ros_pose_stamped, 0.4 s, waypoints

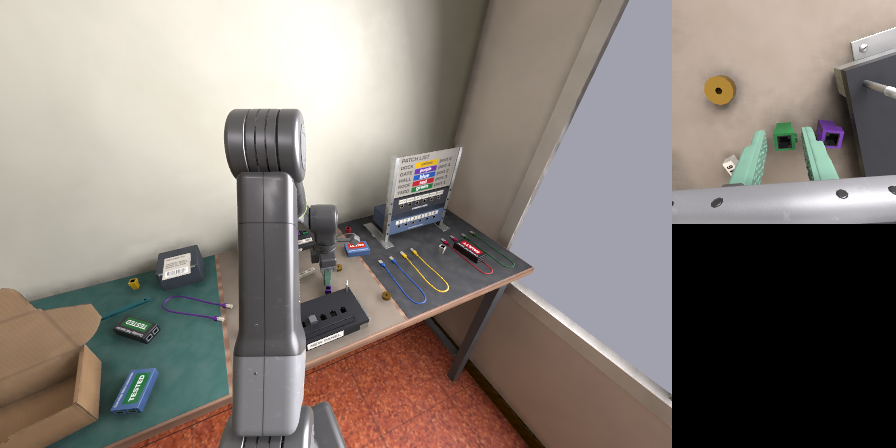R 484 -252 34, 0 0 -100, -98 22 0, 34. Base. Camera -88 -37 665, 75 -33 -57, -40 -92 0
pose: {position: {x: 0.4837, y: -0.2522, z: 0.0345}, orientation: {x: -0.624, y: 0.781, z: 0.001, w: 0.000}}
gripper: {position: 0.0341}
base: {forward: 0.0000, left: 0.0000, turn_left: 0.000}

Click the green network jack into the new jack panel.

pose: {position: {x: 0.4836, y: -0.2517, z: 0.0345}, orientation: {x: -0.619, y: 0.785, z: 0.002, w: -0.001}}
gripper: {position: 0.0001}
base: {forward: 0.0000, left: 0.0001, turn_left: 0.000}
